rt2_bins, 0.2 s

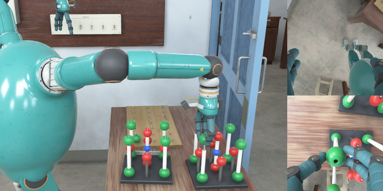R 308 -631 164, 0 -1 -100, 48 88 -1, 28, tips 0 -23 145, 12 22 146, -12 22 146. L 294 326 389, 0 0 -100, 0 -100 0, 126, tips 0 75 145, 12 -74 147, -12 -74 147. Base. Camera -440 -1275 657, 58 74 -34, 79 -61 1

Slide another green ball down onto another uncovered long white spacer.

0 128 128 118 128 128 128 228 128 128 128 128 128 128 128 128 128 128 128 128 128 128 128 0 128 128 128 128 128 128 128 128 128 128 128 128
